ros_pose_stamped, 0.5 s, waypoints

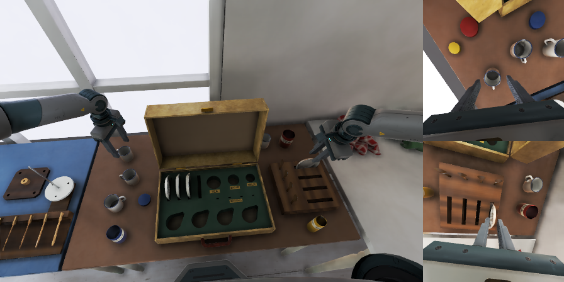R 522 -452 135, 19 0 -98, 98 0 19, 22. L 670 336 91, 0 0 -100, -95 31 0, 76. Base. Head -5 53. Camera 130 -8 803, 60 -6 -80, -9 -100 0
right_pose: {position: {x: 0.5221, y: -0.4520, z: 0.1346}, orientation: {x: 0.704, y: 0.704, z: 0.067, w: 0.066}}
right_gripper: {position: 0.0224}
left_pose: {position: {x: 0.6697, y: 0.3365, z: 0.0908}, orientation: {x: 0.586, y: -0.810, z: 0.001, w: 0.001}}
left_gripper: {position: 0.0760}
base: {forward: 0.0000, left: 0.0000, turn_left: 0.000}
head: {pan: -0.092, tilt: 0.920}

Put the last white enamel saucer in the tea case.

right_pose: {position: {x: 0.5349, y: -0.4508, z: 0.0732}, orientation: {x: 0.702, y: 0.706, z: 0.069, w: 0.067}}
right_gripper: {position: 0.0255}
left_pose: {position: {x: 0.6699, y: 0.3365, z: 0.0905}, orientation: {x: 0.586, y: -0.810, z: 0.001, w: 0.001}}
base: {forward: -0.0001, left: 0.0002, turn_left: 0.000}
